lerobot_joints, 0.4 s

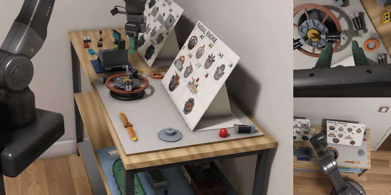R joints 16 43 72 2 66 66, 583 -207 168, -1 3 -100, 99 13 -1, 38. Torso joints 463. Base. Camera -1056 -923 836, 83 33 -44, 38 -93 1
{"j1.pos": 15.6, "j2.pos": 43.2, "j3.pos": 71.8, "j4.pos": 1.9, "j5.pos": 66.0, "j6.pos": 66.4, "grip.pos": 34, "t1.pos": 463.4, "forward.pos": 0.0, "left.pos": 0.0, "turn_left.pos": 0.0}

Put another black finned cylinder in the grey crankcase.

{"j1.pos": 11.8, "j2.pos": 52.8, "j3.pos": 68.3, "j4.pos": -0.2, "j5.pos": 59.0, "j6.pos": 53.3, "grip.pos": 34, "t1.pos": 463.4, "forward.pos": 0.0, "left.pos": 0.0, "turn_left.pos": 0.0}
